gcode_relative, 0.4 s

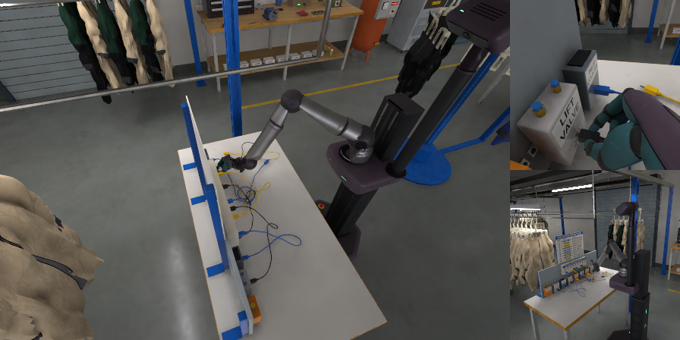R 674 -275 56, 65 -1 -76, -2 -100 0, 2, tips 14 36 123, 16 60 125, 7 45 63, -10 43 56, -22 41 51. Base. Camera 791 602 1087, -23 -61 -76, -94 34 1

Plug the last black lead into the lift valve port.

G91 G1 X3.3 Y1.7 Z0.3 A0.0 B0.0 C0.0 S0.0
